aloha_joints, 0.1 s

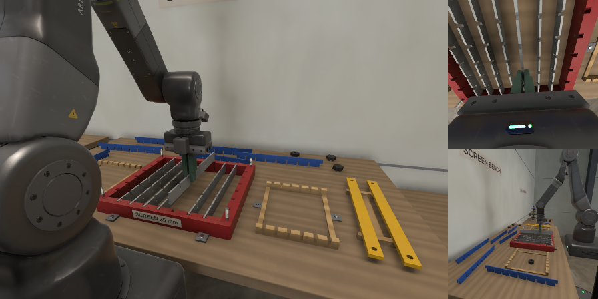R joints -6 30 116 0 37 5, 388 -30 76, -5 0 -100, 1 -100 0, 4. Torso joints 495. Base. Camera -61 -279 345, 88 30 -36, 31 -95 -2
[-0.104, 0.518, 2.018, 0.006, 0.652, 0.087, 0.03, 0.495, 0.000, 0.000, 0.000]

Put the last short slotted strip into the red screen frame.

[-0.103, 0.527, 2.022, 0.005, 0.637, 0.086, 0.00, 0.495, 0.000, 0.000, 0.000]
